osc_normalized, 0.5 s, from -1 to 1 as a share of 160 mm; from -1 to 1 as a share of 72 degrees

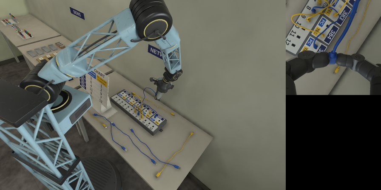R 573 -351 271, 12 30 -94, 96 19 19, 8, tips 0 -18 157, 30 100 174, 0 13 159, -30 95 176. Base. Camera -250 -558 1050, 68 26 -69, 41 -91 6

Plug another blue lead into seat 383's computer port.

[0.333, 0.574, -0.053, 0.219, 0.089, -0.335, 1.00, 0.000, 0.000, 0.000, 0.000, -0.028, 0.009, 0.000, 0.000, 0.000, 0.000, 0.000, 0.000, 0.000, 0.000, 0.000]
